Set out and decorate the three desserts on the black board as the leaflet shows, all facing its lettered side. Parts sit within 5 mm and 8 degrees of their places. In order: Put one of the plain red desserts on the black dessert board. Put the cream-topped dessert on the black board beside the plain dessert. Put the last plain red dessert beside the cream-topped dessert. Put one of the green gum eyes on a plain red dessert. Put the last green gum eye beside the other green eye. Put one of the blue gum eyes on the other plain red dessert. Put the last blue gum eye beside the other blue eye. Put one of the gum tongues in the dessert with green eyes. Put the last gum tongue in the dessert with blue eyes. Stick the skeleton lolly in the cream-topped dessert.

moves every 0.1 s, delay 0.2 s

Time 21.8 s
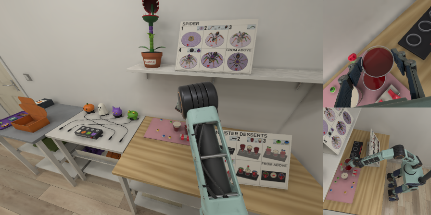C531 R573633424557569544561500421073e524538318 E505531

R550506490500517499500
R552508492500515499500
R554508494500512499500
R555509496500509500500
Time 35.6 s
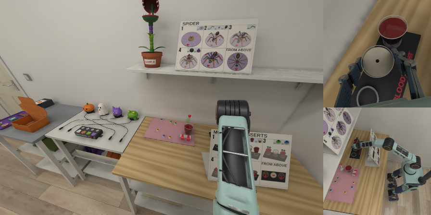C531 R640654412561574528542500409073e560555328 E505531

R500500500500500500512
hold
hold
hold
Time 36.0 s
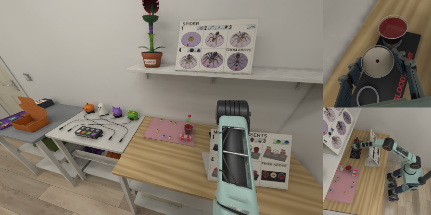C531 R640654412561574528542500409085e560555328 E505531

hold
hold
R496492498
R491482497
R483473497500498500500
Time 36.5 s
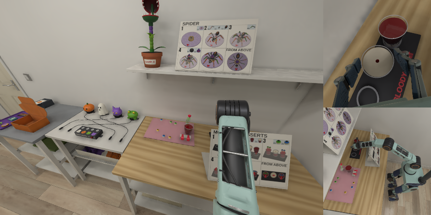C531 R639652411561574528542500409085e559554328 E505531

R474472497500496500515
R463478501500494500500
R453485505500491500500
R448491508499489500500
